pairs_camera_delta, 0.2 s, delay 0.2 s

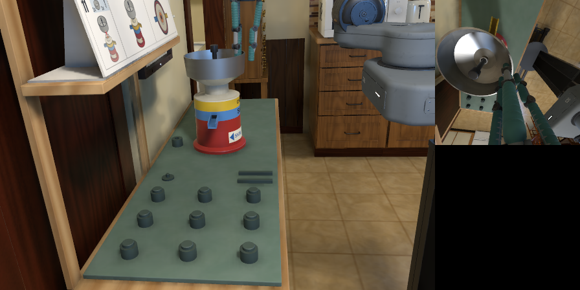R 64 -231 1023, 0 92 39, 61 -31 73, 30. Camera 434, -6 -92 -38

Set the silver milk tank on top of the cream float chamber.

position x=+8 y=-41 z=-19
